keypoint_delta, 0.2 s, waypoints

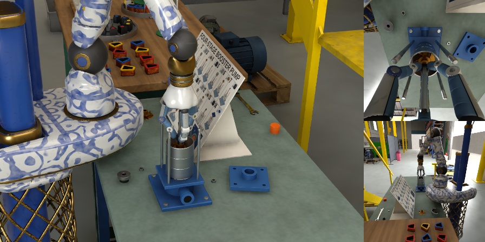R 8 777 1384, -1 100 0, 97 1 -25, 15, tips 0 -15 146, 14 7 147, -14 8 146. Base. Camera 958, 1 47 88, 100 -2 0

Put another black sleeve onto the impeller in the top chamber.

R500512500514500496486500504t500504499i494497497m505497498 B500500500
